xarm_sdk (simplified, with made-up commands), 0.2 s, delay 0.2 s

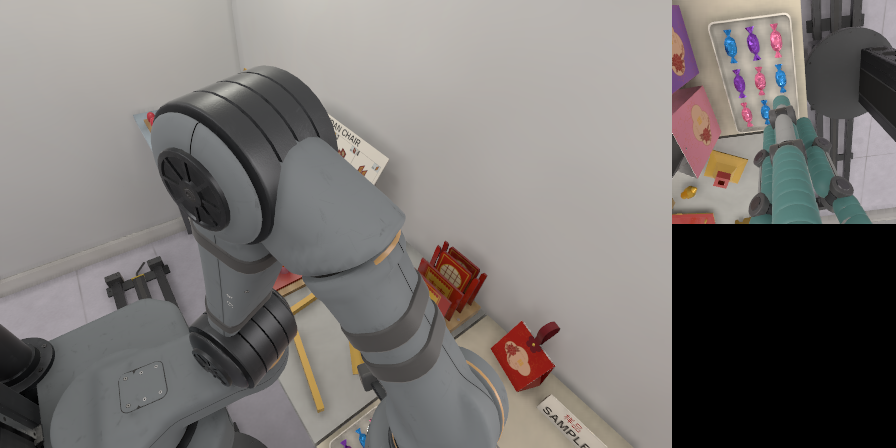R 307 -240 930, 3 -1 -100, -83 -56 -2, 22. Base. Camera 165 -252 1505, 45 56 -70, 80 -59 5
arm.set_servo_cartesian([307.1, -239.6, 930.1, -178.9, -1.2, -55.8])
arm.set_gripper_position(143)
base.move(0.0, 0.0, 0.0)

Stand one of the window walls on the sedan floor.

arm.set_servo_cartesian([399.9, -192.5, 932.9, -177.7, -2.2, -50.3])
base.move(-0.1, 0.1, 0.0)
